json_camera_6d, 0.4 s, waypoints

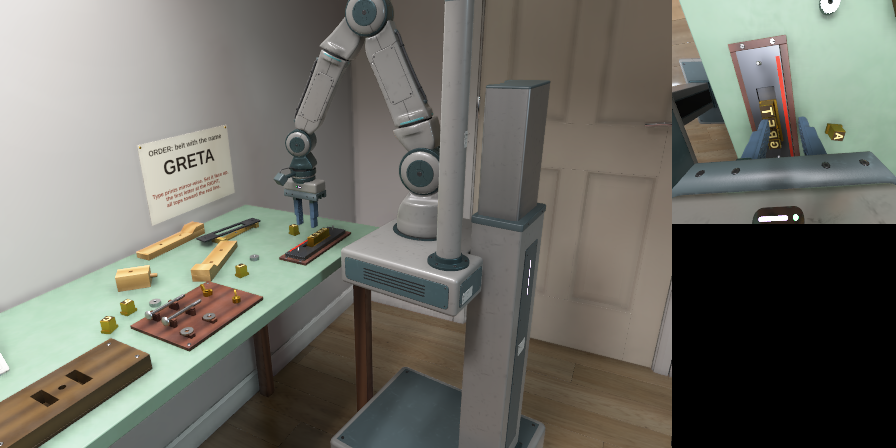R -81 -7 1360, 5 93 36, -83 -16 54, 38. Base. Camera 545, -4 -93 -35
{"arm": {"position": [-0.081, -0.007, 1.360], "rotation": [-0.558, 0.324, -0.764, -0.828, -0.165, 0.536], "gripper": 0.038}, "base": [0.000, 0.000, 0.000]}

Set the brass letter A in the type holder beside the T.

{"arm": {"position": [-0.129, -0.027, 1.451], "rotation": [-0.701, 0.283, -0.654, -0.712, -0.221, 0.667], "gripper": 0.038}, "base": [0.000, 0.000, 0.000]}
